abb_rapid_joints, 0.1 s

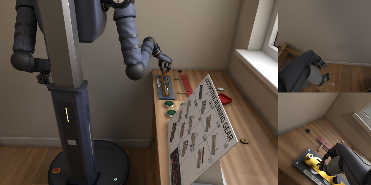R joints -21 14 12 121 -18 -88 67, 325 -431 827, 0 -2 -100, 28 -96 2, 1, tips 16 36 124, 16 59 125, 6 45 63, -10 43 56, -22 42 50. L joints -46 -8 11 114 -27 -39 50, 204 317 706, 0 0 -100, -70 -72 0, 10, tips 15 -29 124, 15 -64 126, 6 -44 74, -10 -40 66, -22 -39 59. Torso joints 780. Base. Camera -1017 -492 1418, 86 14 -49, 17 -99 1
T_ROB_R: MoveAbsJ [-20.8,13.7,12.3,120.8,-18.3,-88.1,66.9], vmax, fine, tool0;
T_ROB_R: g_MoveTo 0.7;
T_ROB_R: Set_thumb [16.0,36.1,124.3];
T_ROB_R: Set_index [16.4,59.0,125.3];
T_ROB_R: Set_middle [6.5,44.6,62.7];
T_ROB_R: Set_ring [-10.0,43.3,55.7];
T_ROB_R: Set_little [-22.0,42.1,50.5];
T_ROB_L: MoveAbsJ [-45.6,-8.0,11.1,113.8,-27.0,-39.0,49.8], vmax, fine, tool0;
T_ROB_L: g_MoveTo 10.0;
T_ROB_L: Set_thumb [14.8,-29.0,124.1];
T_ROB_L: Set_index [15.0,-64.2,125.6];
T_ROB_L: Set_middle [6.0,-43.7,74.5];
T_ROB_L: Set_ring [-10.0,-40.3,66.0];
T_ROB_L: Set_little [-21.6,-38.8,59.5];
Set_torso [780.3];
Set_base [0.0,0.0,0.0];

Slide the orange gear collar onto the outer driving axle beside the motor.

T_ROB_R: MoveAbsJ [-20.9,13.5,12.1,120.0,-18.6,-87.2,67.2], vmax, fine, tool0;
T_ROB_R: g_MoveTo 0.0;
T_ROB_R: Set_thumb [18.0,48.1,120.2];
T_ROB_R: Set_index [17.7,47.9,121.2];
T_ROB_R: Set_middle [6.5,44.6,62.6];
T_ROB_R: Set_ring [-10.1,43.5,55.6];
T_ROB_R: Set_little [-21.4,41.7,50.8];
T_ROB_L: Set_thumb [14.8,-28.5,124.2];
T_ROB_L: Set_index [15.2,-63.9,124.7];
T_ROB_L: Set_middle [5.9,-43.7,73.7];
T_ROB_L: Set_ring [-10.0,-40.3,66.1];
T_ROB_L: Set_little [-21.3,-39.1,59.0];
